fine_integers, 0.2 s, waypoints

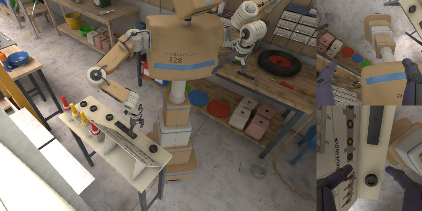R 276 -308 981, -1 0 -100, -73 68 0, 65, tips 0 -42 146, 0 40 147. L 291 155 1422, -27 1 -96, 0 -100 -1, 126, tips 0 75 146, 0 -74 147. Base. Camera 976 -274 1962, -67 9 -73, 11 99 2
27649,-30793,98137,12566,-28736,-18,6532,0,-4150,14572,0,4041,14656,29053,15462,142225,-31068,3,4270,12610,0,7455,14602,0,-7401,14657,0,0,0

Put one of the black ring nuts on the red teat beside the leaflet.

30698,-26460,96096,14641,-27783,11,6577,0,-4171,14560,0,4075,14659,29063,15435,142207,-31081,4,4282,12610,0,7455,14602,0,-7401,14657,9,4,5
